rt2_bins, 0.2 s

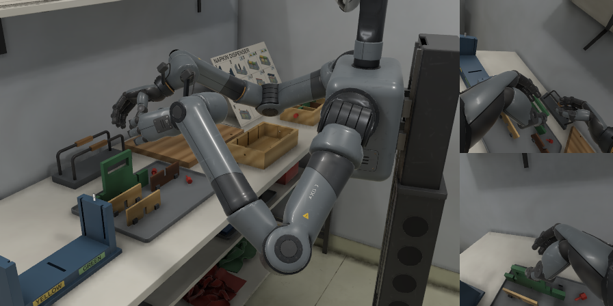R 676 74 232, 18 65 -74, 97 -24 2, 41, tips 17 17 124, 26 74 125, 6 75 125, -15 74 121. L 555 175 282, 53 -76 -38, -74 -63 23, 35, tips 17 -20 124, 26 -70 125, 6 -72 125, -15 -71 121. Base. Camera 40 1201 708, 26 -88 -41, -96 -29 1

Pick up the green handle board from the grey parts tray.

0 131 132 123 129 128 129 168 129 133 127 128 125 127 128 127 127 128 128 128 128 128 128 128 128 128 178 128 126 128 128 128 128 128 129 128 128 128 128 128 128 128
